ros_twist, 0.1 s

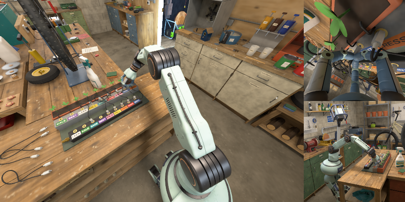R 627 -4 976, 12 64 -76, -98 -6 -20, 0, tips 0 -8 133, 6 3 130, -7 7 133. Base. Camera 33 165 1511, 50 -37 -78, -60 -80 0

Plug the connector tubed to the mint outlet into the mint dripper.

twist: {linear: {x: -0.002, y: -0.002, z: -0.030}, angular: {x: 0.10, y: 0.05, z: 0.00}}
gripper: {position: 0.000}
thumb: {thumb_x: 0.000, thumb_y: 0.000, thumb_z: 0.000}
index: {index_x: 0.000, index_y: 0.000, index_z: 0.000}
middle: {middle_x: 0.000, middle_y: 0.000, middle_z: 0.000}
cmd_vel: {linear: {x: 0.000, y: 0.000}, angular: {z: 0.00}}
